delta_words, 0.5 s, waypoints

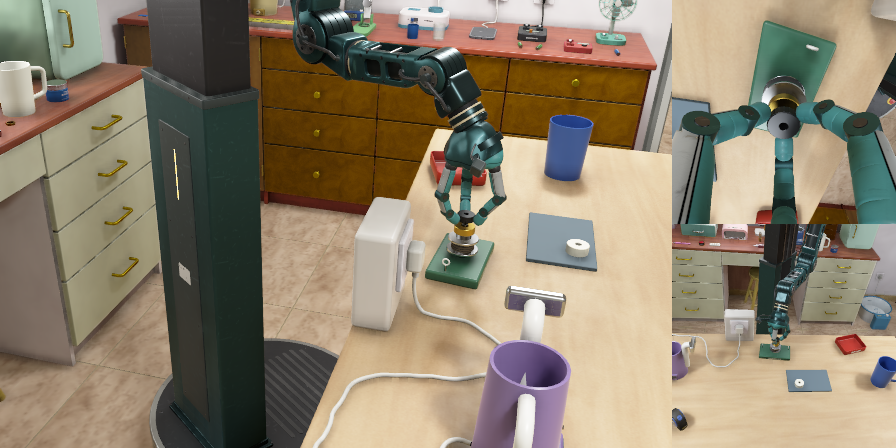R 234 538 1097, 1 100 0, -81 1 58, 28, tips 0 -23 152, 19 11 152, -19 11 153. Base. Camera 638, 1 46 89, 100 -2 0

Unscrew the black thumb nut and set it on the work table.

R down 1 away 1 ccw 38 close 17t500509497i489493495m513493494 B500500500
